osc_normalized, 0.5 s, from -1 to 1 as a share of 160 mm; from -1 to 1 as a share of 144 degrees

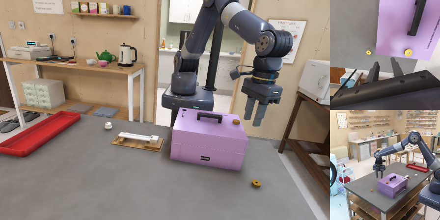R 522 264 1052, 0 -1 -100, -91 -42 1, 34. Base. Camera 1094 84 1290, -91 -16 -39, -20 98 6

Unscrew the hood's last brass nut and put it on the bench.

[-0.393, -0.152, -0.003, 0.000, -0.003, -0.324, 0.37, 0.000, 0.000, 0.000]
